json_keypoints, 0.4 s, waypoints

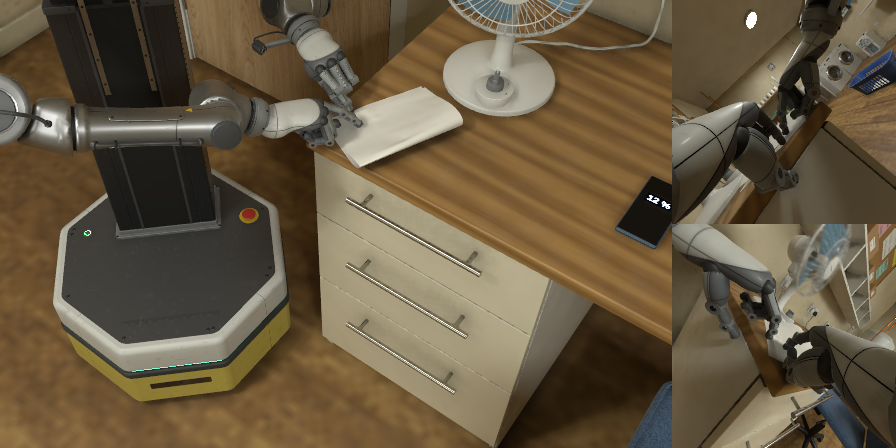R 177 363 731, -1 44 -90, -6 90 44, 0, tips 27 85 102, 30 119 131, 5 44 70, -11 41 64. L 90 406 743, 49 41 -77, -79 -17 -59, 29, tips 14 -20 134, 16 -83 135, 6 -47 80, -11 -44 71. Camera 1208 252 1764, -63 8 -77, 13 99 -1
{"right": {"points": [177.9, 310.3, 838.8, 177.5, 353.9, 726.6, 176.3, 371.8, 735.3], "thumb": [27.1, 85.1, 102.5], "index": [30.2, 118.7, 131.3], "middle": [5.4, 43.9, 70.2], "ring": [-10.8, 40.5, 63.5]}, "left": {"points": [30.6, 357.2, 835.3, 71.0, 402.0, 728.8, 109.1, 410.1, 757.6], "thumb": [13.6, -20.3, 134.3], "index": [16.0, -82.6, 135.1], "middle": [6.2, -47.3, 80.3], "ring": [-10.6, -43.5, 71.4]}}

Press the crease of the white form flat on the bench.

{"right": {"points": [171.8, 308.8, 837.1, 171.6, 352.0, 724.7, 170.3, 369.9, 733.4], "thumb": [26.2, 82.5, 104.1], "index": [30.5, 117.0, 132.0], "middle": [5.8, 43.4, 70.0], "ring": [-10.7, 40.4, 63.7]}, "left": {"points": [31.2, 358.1, 834.7, 71.7, 402.9, 728.4, 108.5, 410.7, 755.9], "thumb": [14.2, -20.6, 134.4], "index": [16.0, -78.6, 135.1], "middle": [6.2, -47.2, 80.3], "ring": [-10.7, -43.3, 70.8]}}
